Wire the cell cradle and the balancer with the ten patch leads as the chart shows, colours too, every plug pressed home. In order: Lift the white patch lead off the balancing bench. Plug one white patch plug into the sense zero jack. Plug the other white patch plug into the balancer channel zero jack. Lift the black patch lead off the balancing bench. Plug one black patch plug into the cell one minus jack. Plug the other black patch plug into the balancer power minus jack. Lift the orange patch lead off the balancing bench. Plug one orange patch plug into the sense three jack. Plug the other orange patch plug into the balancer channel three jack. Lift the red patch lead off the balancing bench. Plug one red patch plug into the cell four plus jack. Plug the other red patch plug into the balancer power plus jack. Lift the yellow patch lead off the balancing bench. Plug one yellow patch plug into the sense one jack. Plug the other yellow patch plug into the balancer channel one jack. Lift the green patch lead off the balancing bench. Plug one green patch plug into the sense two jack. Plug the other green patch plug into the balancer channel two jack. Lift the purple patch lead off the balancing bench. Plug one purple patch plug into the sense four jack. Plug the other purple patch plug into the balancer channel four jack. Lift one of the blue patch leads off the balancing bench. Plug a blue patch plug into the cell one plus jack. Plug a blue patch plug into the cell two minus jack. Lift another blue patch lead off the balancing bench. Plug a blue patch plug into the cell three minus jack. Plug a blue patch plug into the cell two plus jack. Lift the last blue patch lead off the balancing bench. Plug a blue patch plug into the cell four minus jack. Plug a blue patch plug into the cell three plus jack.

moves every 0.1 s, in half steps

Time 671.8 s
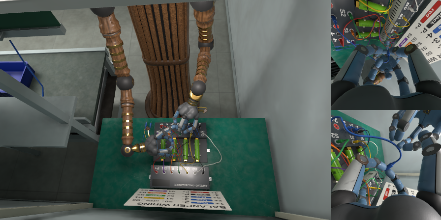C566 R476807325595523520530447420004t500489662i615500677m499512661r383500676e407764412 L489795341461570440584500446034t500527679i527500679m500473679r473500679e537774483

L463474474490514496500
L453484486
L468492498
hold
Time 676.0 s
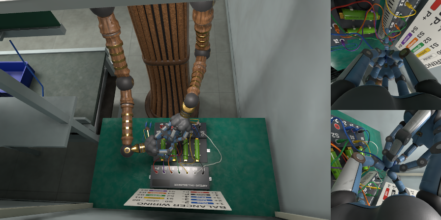C566 R476807325595523521530447421020t500481660i642499660m500520662r357500660e407763411 L476803328458570442581500442007t500513678i514499678m501487677r488501677e531776468

Rt500494504i508502493
R496498502t500495504m500500501
R484494501t500495505m500498500
R472490497t500499502i502501498
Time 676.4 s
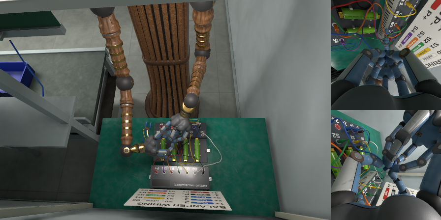C566 R474807325595522521530447421027t500475665i649500654m500522664r354500658e406763411 L476803328458569441581500442007t500513678i513499678m500487677r488501678e531777468

R468488496t500501501i498500502m500498499
R462478494t500503499i497499503
R453462490t500504498i497499503
R460466494502502502500
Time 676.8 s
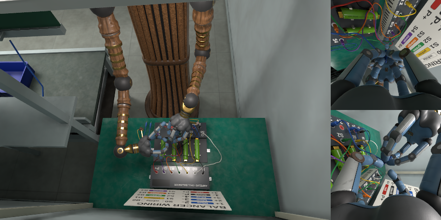C566 R466802323595523520530447420023t500478665i647500656m500521663r354500658e403763411 L476803328458569441581500442007t500513678i513499678m500487677r488501678e531776468

R482490505508506508500t500502498i499500501
R499510516515508513500 L502498508502496500500
R505518520519510517500 L505500516506488502500
R503522524521514521500 L509504524512482501500
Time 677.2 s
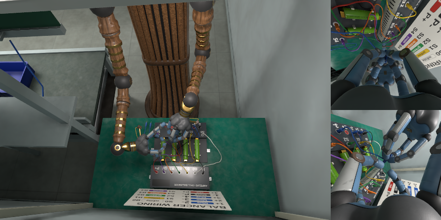C566 R464803325594530517529459414021t500480663i646500657m500521663r354500658e403766416 L476803329460570441584502445007t500513678i513499678m500487677r488501678e531776469

R501524528523514523500 L512508531516476503500
R497524530523514523500 L512510535518470503500
R496522532523516523500r499499499 L514512537520468503500
R494522534523516523500r499498499 L512510537520470503500
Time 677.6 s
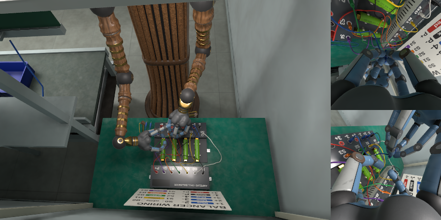C566 R463809331589544513524480405021t500480663i646500657m500521663r354501658e404770426 L480806336471577444593511466007t500513678i513499678m500487677r487501678e532776473

R492522534523516523500 L514508537520470503500
R492522534523516523500 L514510537522470503500
R492520532523518521500 L514510535522470503500
R490518533521518521500 L512510535520470503500
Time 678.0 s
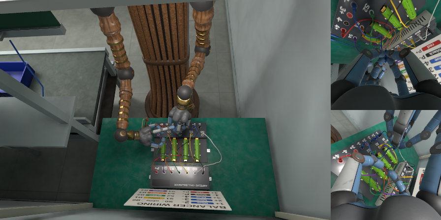C566 R461815338582557511512501401021t500480663i646500657m500521663r354500657e404773435 L483808345481585451598517491006t500513678i513499678m500487677r487501678e531776474

R488518535519518521500 L514510537520470503500
R486516533519520521500 L514512537522470503500
R486516533519522521500 L514510535522470503500
R484514533519522521500 L514510535522470503500
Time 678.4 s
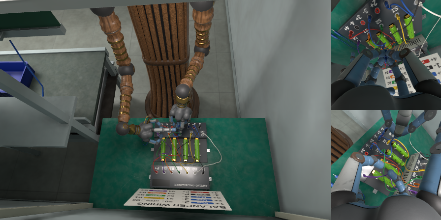C566 R458819344574567508497515401021t500480663i646500657m500521663r354500657e404775444 L486811352488591460597519514006t500513678i513499678m500487677r487501678e530776474

R483512531517522521500 L514510535520470503500
R481512531517522521500 L514514535520470503500
R482512533517524521500 L514522535522470505500
R479510531515526521500 L512540531518474503500
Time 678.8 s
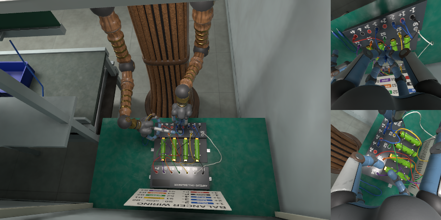C566 R453823352562578505473528408021t500480663i646500657m500521663r354500657e403776452 L490815361494596474589517542006t500513678i513499678m500487677r487501678e529776473

R479510531513526519500 L509562524512482501500
R477508531513526519500 L505576514508490502500
R475506531513526519500 L502580506
R475504531511528519500 L500574504
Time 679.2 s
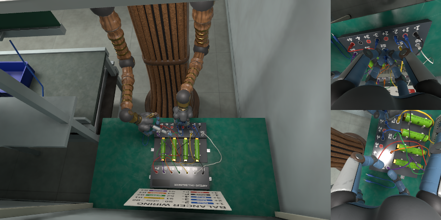C566 R447825358550586502450531419021t500480663i646500657m500521663r354500657e403777460 L491831364495598480584515552006t500513678i513499678m500487677r487501678e529776476

R475504531511528519500 L500564502
R475502531509528520500 L500542502
R475500531507528518500 L500516502
R473498531507530518500
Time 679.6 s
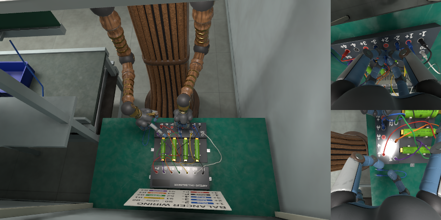C566 R441826365537593498429528436021t500480663i646500657m500521663r354500657e402777468 L491841364495598480584515551006t500513678i513499678m500487677r487501678e530775477

R473496529507530520500
R471496531505530518500
R471494529503530518500
R469494532505530518500
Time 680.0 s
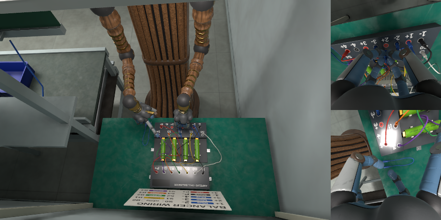C566 R435825371523597495412519456021t500480663i646500657m500521663r354500657e401777476 L491841364495598480585515551006t500513678i513499678m500487677r487501678e530775477

R470492534505532518500
R470492536503532518500
R470496538503530518500e489496529
R472520537503528518500
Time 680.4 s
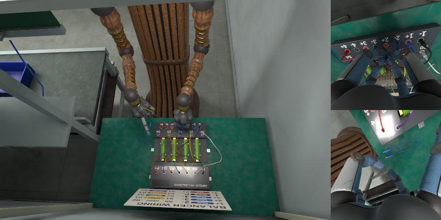C566 R427824379509599494402507480021t500480663i646500657m500521663r354500657e400776483 L491841364495598480585515551006t500513678i513499678m500487677r487501678e530775477

R478558533503522514500
R485584523502514510500
R492596510500506504500
R498588502
